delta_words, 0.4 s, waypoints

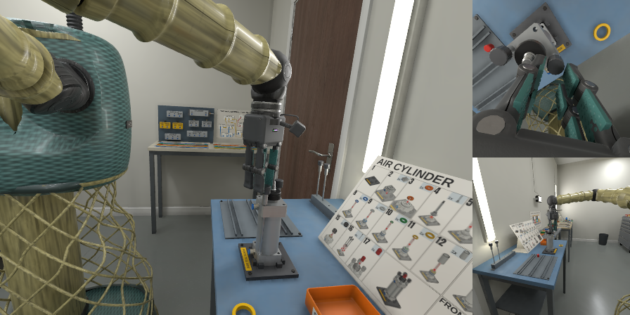R 62 157 465, 0 100 0, -70 0 -71, 26. Base. Camera 376, 1 22 97, 100 -6 0

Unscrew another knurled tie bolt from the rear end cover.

R right 1 down 1 cw 2 close 14 B500500500
